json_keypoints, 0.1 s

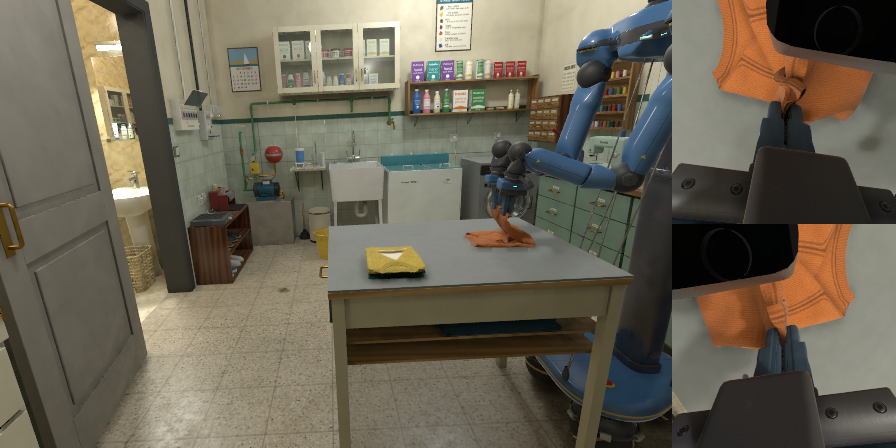R 485 -51 951, 8 13 -99, 100 0 8, 6. L 485 47 952, 8 -14 -99, -100 0 -8, 7. Base. Camera 1032 1379 1298, 7 -96 -27, -100 -6 -5
{"right": {"points": [475.8, -67.1, 1069.5, 472.2, -51.2, 949.9, 498.1, -51.2, 952.0]}, "left": {"points": [475.7, 64.0, 1070.1, 472.1, 47.4, 950.6, 498.8, 47.3, 952.8]}, "base": [0.0, 0.0, 0.000]}

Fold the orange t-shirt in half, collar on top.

{"right": {"points": [504.9, -68.3, 1048.3, 493.7, -52.0, 929.3, 518.2, -52.0, 929.6]}, "left": {"points": [506.0, 63.5, 1049.6, 494.6, 47.1, 930.6, 518.9, 47.0, 930.8]}}
